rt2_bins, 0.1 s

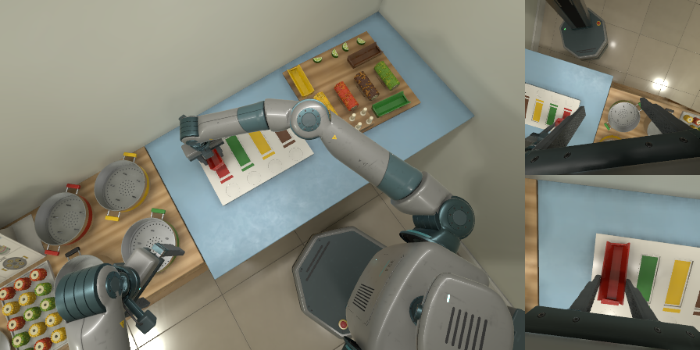R 780 -85 76, 2 -1 -100, -47 -89 0, 56. L 588 268 386, 0 0 -100, 0 100 0, 128. Base. Camera 378 58 1086, 19 -18 -96, -83 -55 -7

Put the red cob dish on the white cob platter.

0 125 129 126 127 119 128 164 128 128 128 128 128 128 0 128 128 128
